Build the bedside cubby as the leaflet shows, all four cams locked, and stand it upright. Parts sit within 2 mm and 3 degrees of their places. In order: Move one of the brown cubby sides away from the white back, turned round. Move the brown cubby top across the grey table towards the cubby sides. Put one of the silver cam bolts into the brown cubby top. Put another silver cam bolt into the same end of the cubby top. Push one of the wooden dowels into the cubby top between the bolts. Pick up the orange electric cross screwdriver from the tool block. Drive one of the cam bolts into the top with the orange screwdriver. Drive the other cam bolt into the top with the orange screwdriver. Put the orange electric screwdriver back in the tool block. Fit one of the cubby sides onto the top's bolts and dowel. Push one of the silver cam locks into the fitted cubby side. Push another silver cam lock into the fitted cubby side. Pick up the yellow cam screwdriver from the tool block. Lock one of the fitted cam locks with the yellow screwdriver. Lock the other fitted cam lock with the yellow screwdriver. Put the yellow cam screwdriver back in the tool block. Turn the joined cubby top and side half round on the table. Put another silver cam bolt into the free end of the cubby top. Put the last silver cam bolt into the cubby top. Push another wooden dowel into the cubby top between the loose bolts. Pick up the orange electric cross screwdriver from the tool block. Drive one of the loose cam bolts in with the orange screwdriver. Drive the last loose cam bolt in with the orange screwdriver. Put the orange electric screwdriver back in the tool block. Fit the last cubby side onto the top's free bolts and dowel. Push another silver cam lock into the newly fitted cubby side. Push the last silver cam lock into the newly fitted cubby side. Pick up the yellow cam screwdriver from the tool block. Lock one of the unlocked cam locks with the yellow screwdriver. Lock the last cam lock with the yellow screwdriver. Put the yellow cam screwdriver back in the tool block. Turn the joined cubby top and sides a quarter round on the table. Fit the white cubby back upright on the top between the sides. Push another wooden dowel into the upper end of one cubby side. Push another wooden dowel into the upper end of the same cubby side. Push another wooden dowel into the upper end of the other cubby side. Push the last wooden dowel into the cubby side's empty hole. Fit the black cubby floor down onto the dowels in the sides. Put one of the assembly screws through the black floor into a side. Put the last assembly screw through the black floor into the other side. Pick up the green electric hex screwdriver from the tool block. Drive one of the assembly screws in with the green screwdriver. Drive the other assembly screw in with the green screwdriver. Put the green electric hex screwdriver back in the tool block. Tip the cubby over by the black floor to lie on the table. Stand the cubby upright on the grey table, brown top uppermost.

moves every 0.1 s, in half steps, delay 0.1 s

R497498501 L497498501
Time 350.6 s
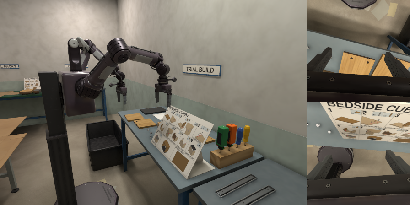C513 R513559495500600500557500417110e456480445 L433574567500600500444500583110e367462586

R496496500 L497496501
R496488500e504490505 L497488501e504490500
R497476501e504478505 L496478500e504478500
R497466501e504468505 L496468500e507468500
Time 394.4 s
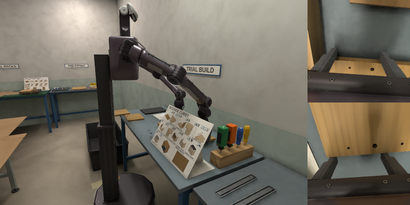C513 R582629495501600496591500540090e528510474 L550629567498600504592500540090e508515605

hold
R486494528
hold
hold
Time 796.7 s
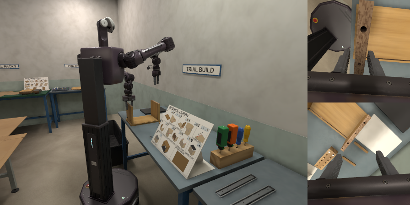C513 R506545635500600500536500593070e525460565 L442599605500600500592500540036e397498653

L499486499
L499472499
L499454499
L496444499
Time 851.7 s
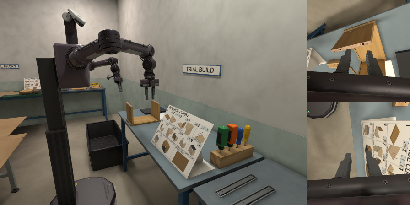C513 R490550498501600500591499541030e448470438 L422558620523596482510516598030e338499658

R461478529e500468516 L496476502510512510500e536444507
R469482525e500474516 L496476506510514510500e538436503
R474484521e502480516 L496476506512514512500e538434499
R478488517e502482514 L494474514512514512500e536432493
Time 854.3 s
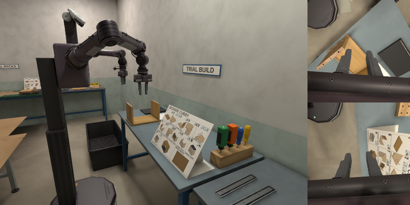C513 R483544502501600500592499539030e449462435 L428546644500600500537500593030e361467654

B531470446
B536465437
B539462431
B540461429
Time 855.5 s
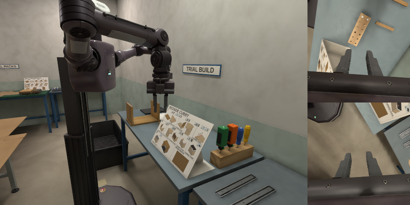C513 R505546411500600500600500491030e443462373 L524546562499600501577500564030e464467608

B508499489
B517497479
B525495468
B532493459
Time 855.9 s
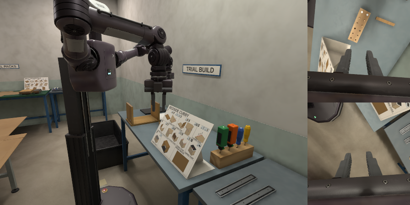C513 R503544409501600499599499487030e442462371 L527546560500600499579500561030e473467604

B537491452
B541491448
B543490444
B544490442
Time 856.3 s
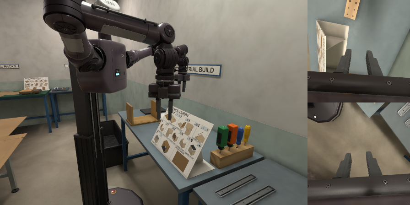C513 R508546387499600500596501473030e440462361 L553547533499600500587500549030e503467586

B544490442
B543490443
B541490446
B538491451
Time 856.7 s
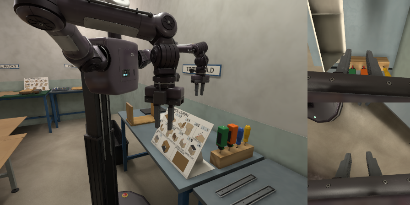C513 R505545364500600500590500456030e434462349 L576546499500600500594500533030e537467560

B533493457
B527494465
B519496474
B512498484
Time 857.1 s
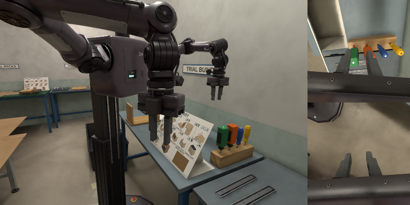C513 R501545345500600500583500445030e428462340 L589546469500600501598500520030e559467536

hold
hold
hold
hold
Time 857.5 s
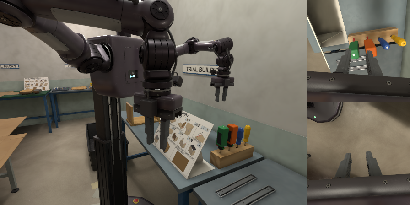C513 R499545342500600500582500442030e426462339 L591546464500600500599500517030e563467531

hold
hold
hold
hold
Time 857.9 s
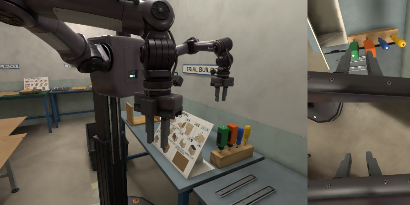C513 R500545342500600500582500442030e427462339 L591546464500600500599500517030e563467531

hold
E502500
E517500
E546500
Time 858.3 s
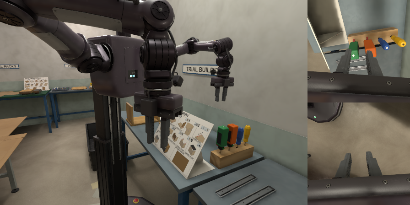C513 R499545342500600500582500442030e427462339 L591546464500600500599500517030e563467531

E581500
E610500
E627500
E628500
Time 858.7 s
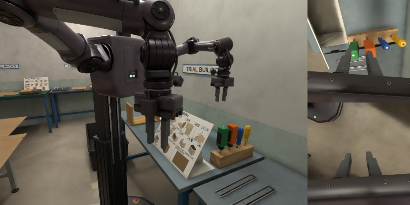C513 R500545342500600500582500442030e427462339 L591546464500600500599500517030e563467531

E613500
E584500
E549500
R498500501
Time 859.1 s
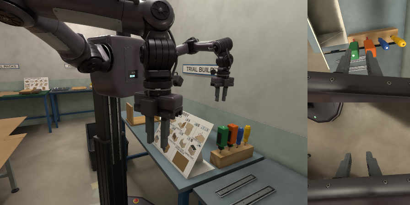C513 R500545342500600500582500442030e427462339 L591546464500600500599500517030e563467531

hold
hold
hold
hold
hold
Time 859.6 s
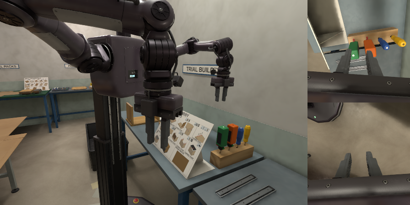C513 R500545342500600500582500442030e427462339 L591546464500600500599500517030e563467531

L506506501500508500526
L517514503500516500500e505494485
L527522503500524500500e506494480
L537526503500530500500
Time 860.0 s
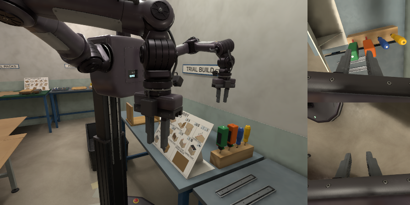C513 R500545342500600500582500442030e427462339 L594549464500600500600500509030e563467530

L540528505500534500500
L539528503500534498500
L537530503500534498500
L538530505500534500500
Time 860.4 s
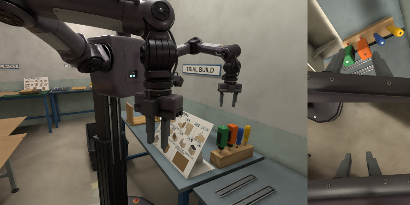C513 R500545342500600500582500442030e427462339 L603555464500600501599500483056e565467526

L537528503498534500500
L537528503498534498500
L538528505500534498500
L537528503500534498500
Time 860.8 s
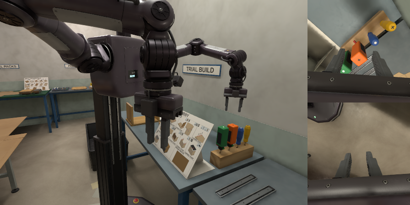C513 R500545342500600500582500442030e427462339 L612562465500600500591501458056e567469521

L539528503500534498500e514520465
L539528503500534500500e514528465
L537528503500534500500e513532463
L537530503500534498500e511530463
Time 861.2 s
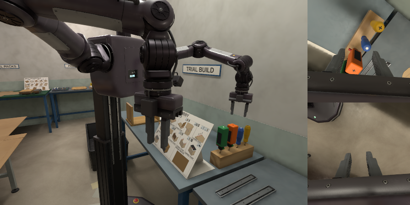C513 R500545342500600500582500442030e427462339 L621569465499600500577501436056e570473515

L537530503500534498500e510528457
L537528503500534498500e509528451
L537528503500534500500e508534447
L537528503500532500500e508540446
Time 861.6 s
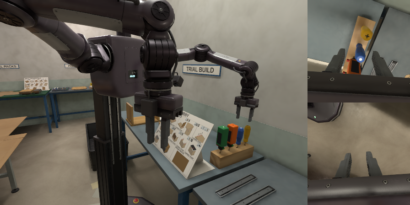C513 R500545342500600500582500442030e427462339 L630576466500600500557500418056e572479507

L529522503500526498500e501534453
L519514502500520498500e499528464
L507506503
L498500502500502500500
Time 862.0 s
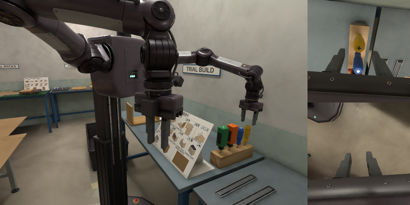C513 R500545342500600500582500442030e427462339 L637581466500600500542500409056e572485499

hold
hold
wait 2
L494498503
hold
